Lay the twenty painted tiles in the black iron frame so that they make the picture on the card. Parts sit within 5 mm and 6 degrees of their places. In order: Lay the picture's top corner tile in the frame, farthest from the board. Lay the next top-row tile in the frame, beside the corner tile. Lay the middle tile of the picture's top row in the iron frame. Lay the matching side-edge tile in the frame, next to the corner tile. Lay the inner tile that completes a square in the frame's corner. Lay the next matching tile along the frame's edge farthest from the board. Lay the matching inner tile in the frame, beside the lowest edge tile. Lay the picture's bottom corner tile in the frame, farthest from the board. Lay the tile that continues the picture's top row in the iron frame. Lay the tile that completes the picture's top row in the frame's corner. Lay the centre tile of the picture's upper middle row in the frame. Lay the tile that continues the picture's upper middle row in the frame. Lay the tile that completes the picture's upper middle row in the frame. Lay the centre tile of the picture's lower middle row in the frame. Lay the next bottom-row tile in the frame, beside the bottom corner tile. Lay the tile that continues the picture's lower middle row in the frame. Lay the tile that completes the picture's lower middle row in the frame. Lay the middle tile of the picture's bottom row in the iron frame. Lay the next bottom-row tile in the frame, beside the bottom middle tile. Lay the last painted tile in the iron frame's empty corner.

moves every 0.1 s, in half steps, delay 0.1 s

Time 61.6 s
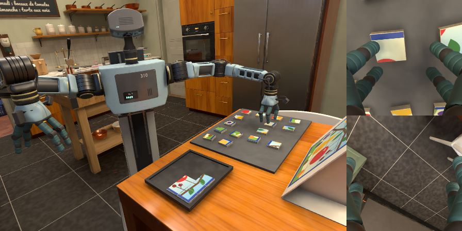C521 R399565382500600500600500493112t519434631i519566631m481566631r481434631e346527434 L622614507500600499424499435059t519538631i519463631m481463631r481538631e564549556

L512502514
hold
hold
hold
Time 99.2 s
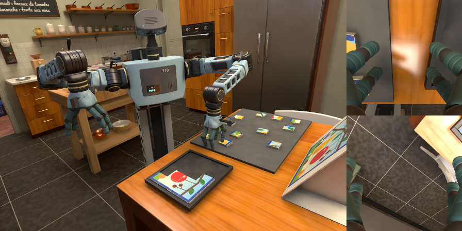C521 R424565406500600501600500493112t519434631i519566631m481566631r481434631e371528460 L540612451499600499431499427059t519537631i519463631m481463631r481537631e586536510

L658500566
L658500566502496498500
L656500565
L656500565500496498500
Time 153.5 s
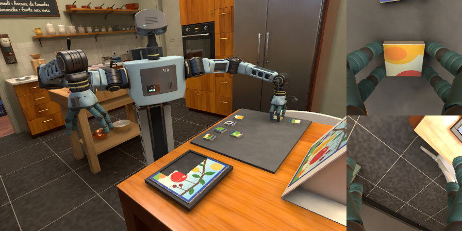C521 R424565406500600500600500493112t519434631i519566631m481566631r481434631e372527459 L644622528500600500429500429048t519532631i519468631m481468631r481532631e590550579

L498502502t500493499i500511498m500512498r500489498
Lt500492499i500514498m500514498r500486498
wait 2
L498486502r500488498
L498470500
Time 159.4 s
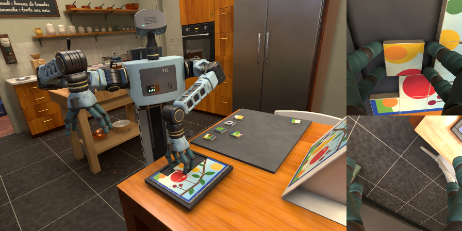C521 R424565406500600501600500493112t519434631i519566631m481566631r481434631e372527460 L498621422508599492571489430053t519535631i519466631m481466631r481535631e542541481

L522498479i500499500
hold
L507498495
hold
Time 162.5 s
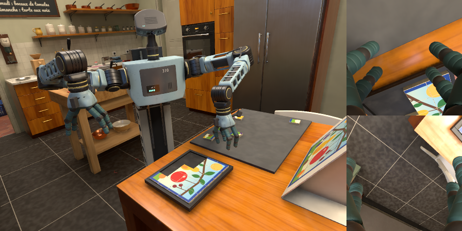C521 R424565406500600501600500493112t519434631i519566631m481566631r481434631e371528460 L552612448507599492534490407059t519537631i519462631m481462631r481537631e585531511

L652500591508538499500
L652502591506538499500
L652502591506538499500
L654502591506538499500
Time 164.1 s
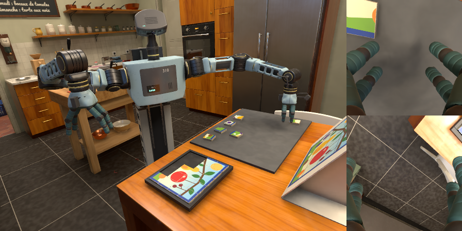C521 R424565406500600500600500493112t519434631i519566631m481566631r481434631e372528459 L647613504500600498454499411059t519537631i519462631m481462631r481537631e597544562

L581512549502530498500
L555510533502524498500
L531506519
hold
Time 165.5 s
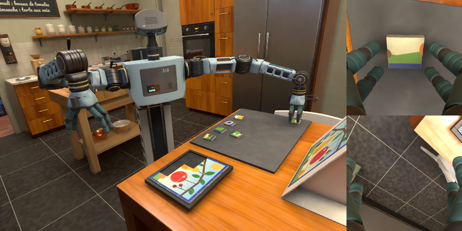C521 R424565406500600500600500493112t519434631i519566631m481566631r481434631e372528459 L661620512500600500439500421054t519535631i519465631m481465631r481535631e598545551

L498514502t500499500i500502500m500502500r500498500
Lt500495500i500508499m500508499r500492499
Lt500493499i500511498m500511498r500489498
Lt500492499i500512498m500512498r500488498
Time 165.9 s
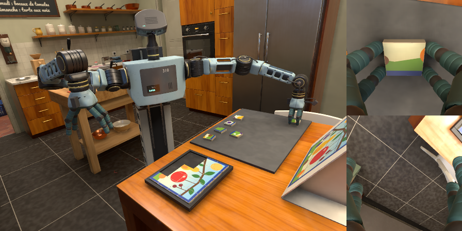C521 R424565406500600500600500493112t519434631i519566631m481566631r481434631e372528459 L661623512501600500439501421047t519532631i519468631m481468631r481532631e598546550

Li500513497m500513497r500487497
hold
Lm500512498
Li500511498m500511498r500488498
Lr500489498
L498492502i500512498m500512498r500487498
L500478502t500493498
L498460502
L494444499i500513497m500513497r500487497
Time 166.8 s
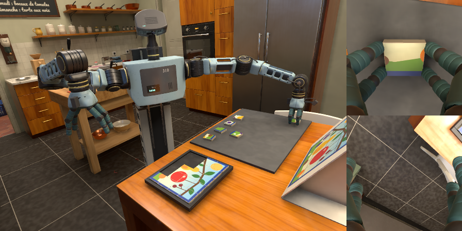C521 R424565406500600500600500493112t519434631i519566631m481566631r481434631e372528459 L661622512501600500439501421045t519530631i519469631m481470631r481531631e598546550

L477442490
L453452478
L419470461
L387484446500502502500
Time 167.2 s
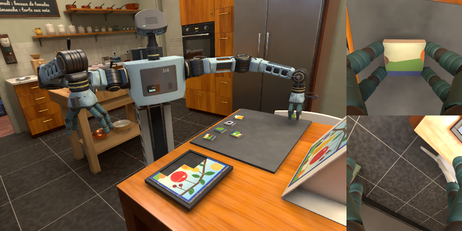C521 R424565406500600500600500493112t519434631i519566631m481566631r481434631e372528459 L659614511501600500438501421045t519530630i519470631m481470631r481531631e598544555

L363492434
L350494427500504502500
L344496424
L342498424
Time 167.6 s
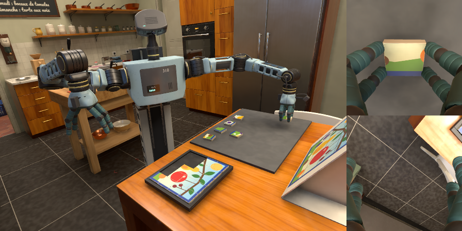C521 R424565406500600501600500493112t519434631i519566631m481566631r481434631e372528459 L640612501501600500438501422045t519530630i519470631m481470631r481531631e596544563

L342498424498502502500
Re502500498 L342498426e505486466
L342498426499504504500
L342498426499504504500
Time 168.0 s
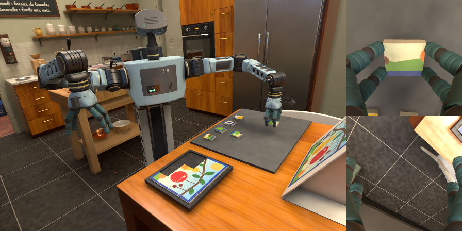C521 R424565406500600500600500493112t519434631i519566631m481566631r481434631e372528459 L616612488502600500437501423045t519531630i519470631m481470631r481531631e597544562

L342500426
L342500424500504502500
L340500424e495476390
L340500424e488476383
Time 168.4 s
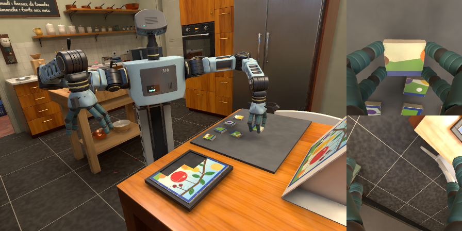C521 R424565406500600500600500493112t519434631i519566631m481566631r481434631e372528459 L592612476501600500435501424045t519531630i519470631m481470631r481531631e598540551

L342500426500502502500e477472375
L342500426499502504500
L342500426499504504500
L342500426
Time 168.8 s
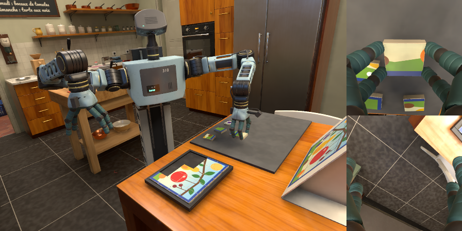C521 R424565406500600500600500493112t519434631i519566631m481566631r481434631e372528459 L567612464501600500434501425045t519531630i519470631m481470631r481531631e595536532

L340500426
L340500426500502502500
L340500426500504502500e403502373
L340500424e391504381
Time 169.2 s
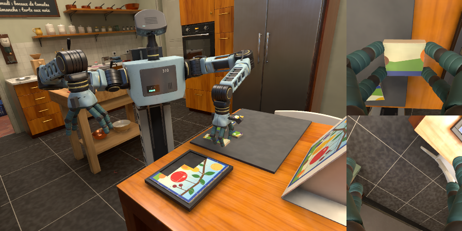C521 R424565406500600500600500493112t519434631i519566631m481566631r481434631e372528459 L543612451501600501433501426045t519531630i519470631m481470631r481531631e586535511

L340502426
L342500426498502502500
L342500426
L342500426497504504500
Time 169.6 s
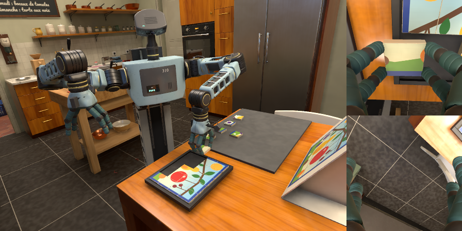C521 R424565406500600500600500493112t519434631i519566631m481566631r481434631e372528460 L519612439501600501432502427045t519531630i519470631m481470631r481531631e568536493

L351506432
L369512443
L398516455496502501500
L428514470496502501500
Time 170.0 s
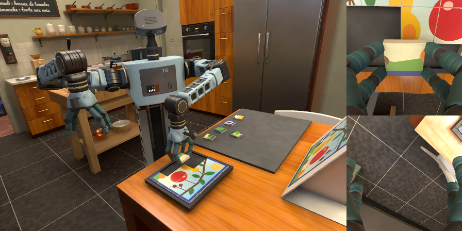C521 R424565406500600500600500493112t519434631i519566631m481566631r481434631e372528460 L496613427500600501431501428045t519531630i519470631m481470631r481531631e546541482

L454510483
hold
hold
hold
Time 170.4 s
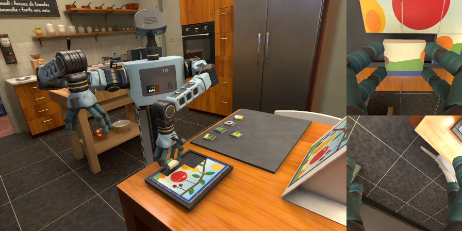C521 R424565406500600500600500493112t519434631i519566631m481566631r481434631e372528459 L487615423500600500430500428045t519531630i519470631m481470631r481531631e535544480

hold
hold
L500512500
L500522500502502500500
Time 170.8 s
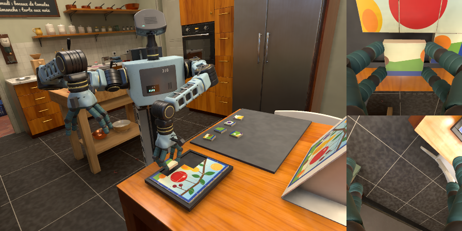C521 R424565406500600501600500493112t519434631i519566631m481566631r481434631e372528459 L486615423500600500430500428045t519531630i519470631m481470631r481531631e535544480

L502528500
L504526501
L504522501
L504520501
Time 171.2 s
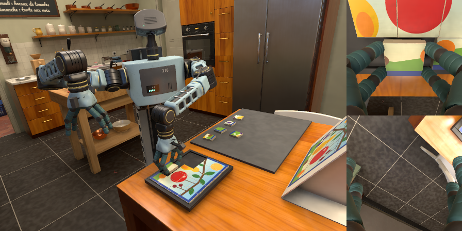C521 R424565406500600501600500493112t519434631i519566631m481566631r481434631e372528459 L486619422500600501430501429045t519531630i519470631m481470631r481531631e533546480

L502516502
L502510502t500494499i500509498m500509498r500490498
L502504502498500502500t500498500i500503500m500503500r500497500
L502498502493500505500t500501500i500499500m500499500r500501500
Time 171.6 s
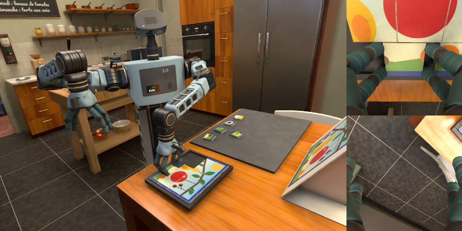C521 R424565406500600500600500493112t519434631i519566631m481566631r481434631e372528459 L486622422500600501430501429045t519531630i519469631m481469631r481531631e533548480

L503492505486500514500t500503500i500497500m500497500r500503500
L503488505478498521500t500504500i500497500m500497500r500504500
L494488497481500519500r500503500
L482490487t500501500i500498500m500498500
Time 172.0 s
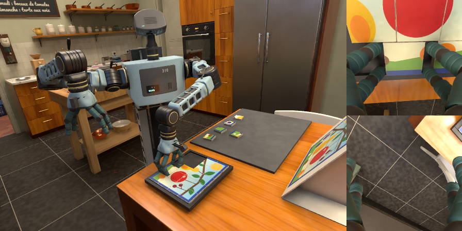C521 R424565406500600501600500493112t519434631i519566631m481566631r481434631e372528459 L486621422493600493430490429051t519534630i519467631m481467631r481534631e539547481

L477494480i500498500
L477498482
hold
L494498497
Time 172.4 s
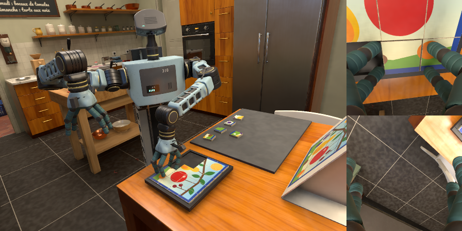C521 R423565406500600501600500493112t519434631i519566631m481566631r481434631e372528460 L483620419490599490430486430054t519534630i519465631m481465631r481535631e538547481

Li500501500
Li500502500
Lm500502500
hold
Lt500502500i500501500m500499500r500503500
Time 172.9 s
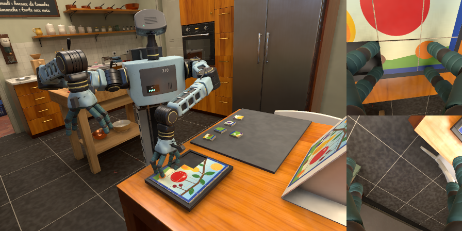C521 R424565406500600500600500493112t519434631i519566631m481566631r481434631e372528459 L483620418489599490430485430055t519534630i519463631m481464631r481535631e537547481

L503496507t500503500i500500499
L504492511i500499500
L504492511
hold
Lt500501501
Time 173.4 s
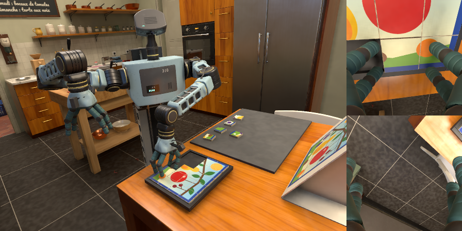C521 R424565406500600501600500493112t519434631i519566631m481566631r481434631e372528459 L483620419489599489430485430058t519537630i519463631m481463631r481537631e538547481

Lm500499500
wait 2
L502496502
R502490502e502490498 L502490502e496488499
R502476502e502476498 L502476502e496474499
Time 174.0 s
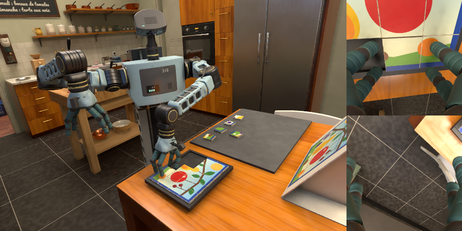C521 R424565406500600501600500493112t519434631i519566631m481566631r481434631e372528459 L483619419489599490430485430060t519538631i519462631m481462631r481538631e539547481

R502458502e502460498 L502458502e496460499
R501440504e502448498 L501440504e498448500
R501432504e502442498 L501432504e500442500
R501432504e502440498 L501432504e498440500
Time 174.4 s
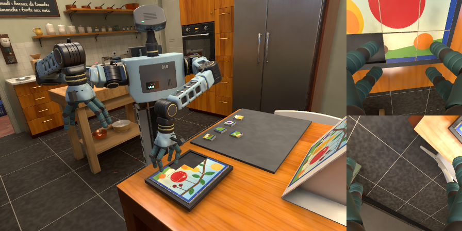C521 R424558406500600501600500493112t519434631i519566631m481566631r481434631e372523459 L483612419489599490430485430060t519538631i519462631m481462631r481538631e539541481

R502438502e502440498 L502440502e496442499
R502440502e502442498 L502442502e496444499
R502442502e502444498 L500444502e496446499
R502444502e502446498 L501444504e498448500
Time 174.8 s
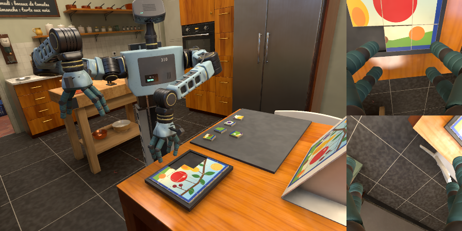C521 R424548406500600501600500493112t519434631i519566631m481566631r481434631e372513459 L483603419489599490430485430060t519538631i519462631m481462631r481538631e539531481

R501446504e502448498 L501446504e498450500
R501452504e500450498 L502450502e498454500
R501464504e498454500 L502462502e494460499
R500478502
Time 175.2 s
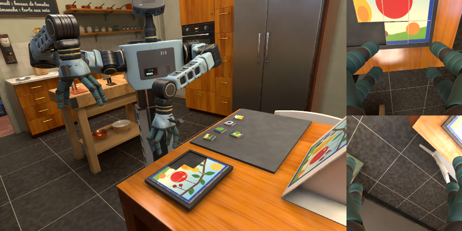C521 R424540406500600500600500493112t519434631i519566631m481566631r481434631e372505459 L483595419489599490430485430060t519538631i519462631m481462631r481538631e539523481

hold
hold
hold
hold
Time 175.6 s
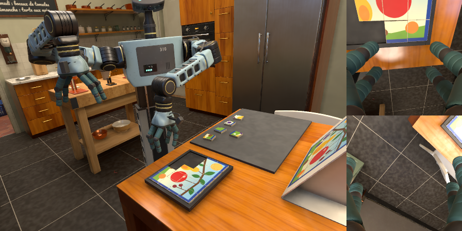C521 R423539406500600501600500493112t519434631i519566631m481566631r481434631e372501460 L483593419489599490430485430060t519538631i519462631m481462631r481538631e539520481

L509498507
L520500515
L542504529500498500500
L568506543
R503498505 L595510562502498498500
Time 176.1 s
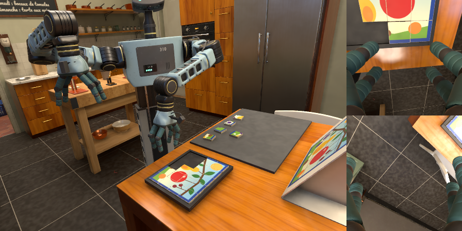C521 R423539406500600501600500493112t519434631i519566631m481566631r481434631e372501460 L485593421490599489431485430060t519538631i519462631m481462631r481538631e542519481

L619512578504496499500
L633516592505496497500
L638516599505496497500
L637516605
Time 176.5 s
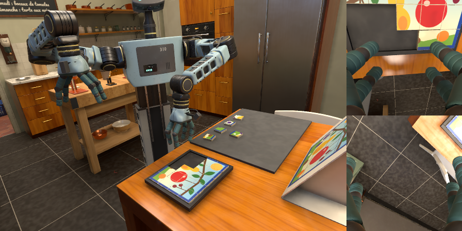C521 R424539406500600501600500493112t519434631i519566631m481566631r481434631e372501460 L502595431490599490432486428060t519538631i519462631m481462631r481538631e560516487

L633516608507496497500
L630518612e604486600
L627518616507496497500
L625518619
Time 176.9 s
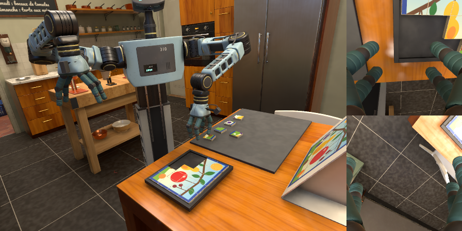C521 R424539406500600501600500493112t519434631i519566631m481566631r481434631e371501460 L523598448492599491433488427060t519538631i519462631m481462631r481538631e579514501

L622516623507496497500
L618518626
L615518630507496495500e558522655
L610518633e544530669
